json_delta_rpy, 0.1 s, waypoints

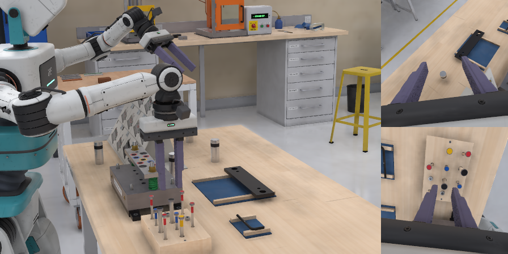R 511 -398 144, 0 0 -100, -95 -31 0, 30. L 555 192 322, 67 -37 -64, -48 -88 0, 72. Base. Camera 557 -1681 636, 0 96 -27, 100 -1 -3

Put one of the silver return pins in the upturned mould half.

{"right": {"position": {"x": -0.2, "y": 0.0, "z": -6.5}, "rotation": {"roll": 0.3, "pitch": -0.2, "yaw": 0.4}}, "left": {"position": {"x": -0.7, "y": -1.1, "z": 0.3}, "rotation": {"roll": 0.3, "pitch": 0.3, "yaw": -0.6}}, "base": {"forward": 0.0, "left": 0.1, "turn_left": 0.0}}
